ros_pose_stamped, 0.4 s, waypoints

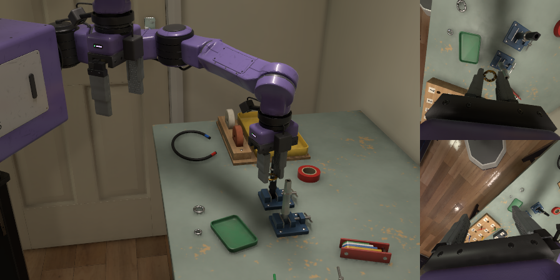R 423 -28 386, 0 0 -100, 0 100 0, 94. L 652 186 159, 1 0 -100, 64 76 1, 29. Camera 887 -689 730, -35 81 -48, 92 40 0
right_pose: {position: {x: 0.4231, y: -0.0279, z: 0.3858}, orientation: {x: -0.001, y: -1.000, z: 0.000, w: 0.000}}
right_gripper: {position: 0.0940}
left_pose: {position: {x: 0.6523, y: 0.1864, z: 0.1587}, orientation: {x: 0.343, y: 0.939, z: 0.004, w: 0.004}}
left_gripper: {position: 0.0293}

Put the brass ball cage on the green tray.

right_pose: {position: {x: 0.4230, y: -0.0279, z: 0.3859}, orientation: {x: 0.000, y: -1.000, z: 0.000, w: 0.000}}
left_pose: {position: {x: 0.5908, y: 0.1394, z: 0.0826}, orientation: {x: 0.343, y: 0.939, z: 0.000, w: 0.002}}
left_gripper: {position: 0.0266}
